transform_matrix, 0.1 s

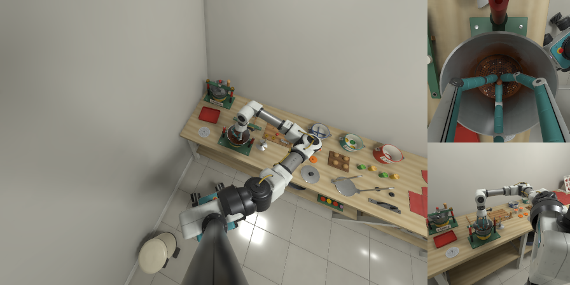R 442 -352 907, 0 0 -100, -29 96 0, 7, tips 0 -9 200, 9 5 200, -9 5 201. Camera 48 -30 1891, 38 -12 -92, -32 -95 0
matrix: -0.956 -0.295 -0.001 0.442 -0.295 0.956 -0.001 -0.352 0.001 0.000 -1.000 0.907; gripper: 0.007; thumb: 0.000 -0.009 0.200; index: 0.009 0.005 0.200; middle: -0.009 0.005 0.201

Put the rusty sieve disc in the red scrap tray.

matrix: -0.956 -0.294 -0.002 0.442 -0.294 0.956 -0.001 -0.352 0.002 0.000 -1.000 0.923; gripper: 0.000; thumb: 0.000 -0.001 0.198; index: -0.005 -0.003 0.194; middle: 0.006 -0.002 0.195
